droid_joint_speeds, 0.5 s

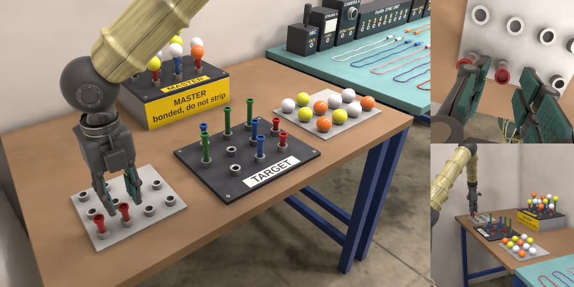R joints 132 -14 39 86 -26 -51 70, 710 231 77, 1 0 -100, -29 -96 0, 39. Torso joints 508. Camera 257 475 514, 54 -63 -56, -78 -63 -4

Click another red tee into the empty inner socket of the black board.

[-0.06, -0.01, -0.02, 0.01, -0.05, 0.06, 0.04, 0.65, 0.003]
